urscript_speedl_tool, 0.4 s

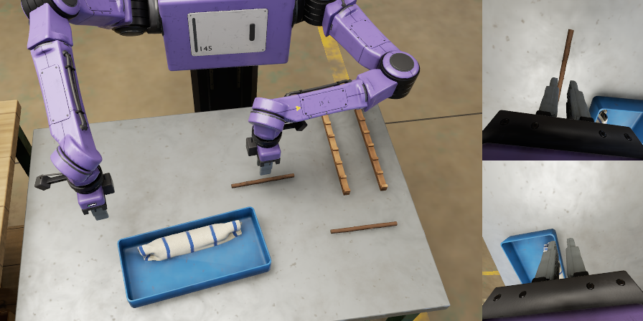R -307 1049 557, 0 100 0, -28 0 96, 17. L 66 1129 727, 0 100 0, 21 0 -98, 18. Base. Camera 1209, 1 84 55, 100 -1 0

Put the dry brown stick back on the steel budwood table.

speedl(in_tool([0.000, 0.000, 0.000, 0.00, 0.00, 0.00]), a=5) # right
rq_move(209) # right
speedl(in_tool([0.005, 0.000, -0.008, 0.00, 0.00, 0.00]), a=5) # left
rq_move(205) # left
set_base([0.000, 0.000, 0.000])
